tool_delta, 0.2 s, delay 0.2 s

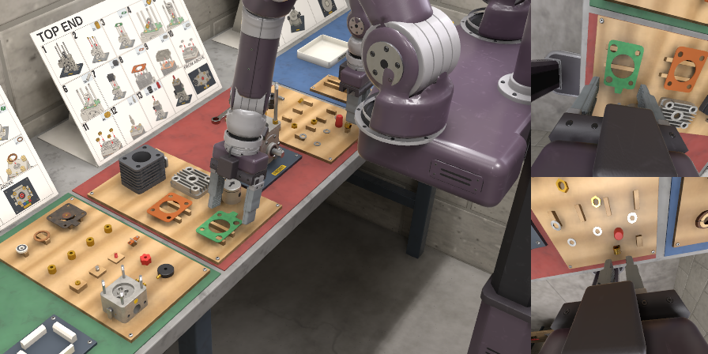R 217 849 1385, 0 100 1, 59 -1 81, 24. L -48 872 1077, -15 97 -21, -82 0 58, 70. Base. Camera 1771, 1 59 80, 100 -2 0

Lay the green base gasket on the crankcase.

R500500500 L497500511500500500500 B500500500
